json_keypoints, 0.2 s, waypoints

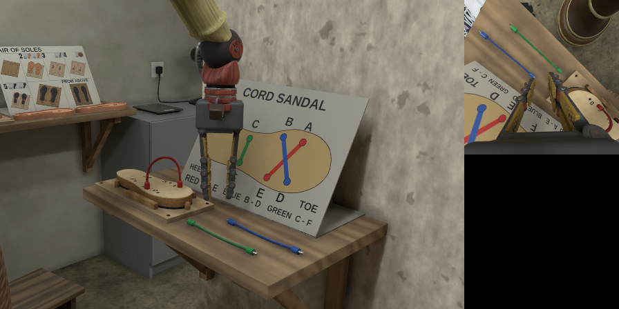R 620 -39 77, -4 -6 -100, -69 72 -1, 30. Camera -31 -711 407, 69 67 -26, 71 -71 4
{"arm": {"points": [625.1, -32.0, 197.1, 637.5, -56.9, 77.8, 602.9, -20.8, 77.1]}}

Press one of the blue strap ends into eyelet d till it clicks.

{"arm": {"points": [625.5, -54.8, 190.8, 649.7, -65.7, 71.2, 604.2, -45.1, 70.5]}}
